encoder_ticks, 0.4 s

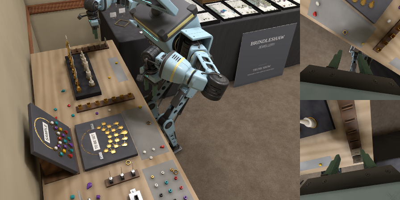R joints 141 97 -106 129 -87 97 -136, 334 -445 126, 0 1 -100, -19 -98 -1, 61. L joints 125 73 -80 135 104 -101 73, 348 307 182, -1 0 -100, 16 -99 0, 48. Torso joints 394. Base. Camera 875 1132 1033, -39 -62 -68, -85 52 2
3650,3146,848,3513,1056,3151,497,61,3471,2883,1143,3584,3237,901,2874,48,394,0,0,2048

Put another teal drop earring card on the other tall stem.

3672,3251,769,3558,981,3132,444,61,3469,2883,1141,3584,3234,902,2873,48,395,0,0,2048
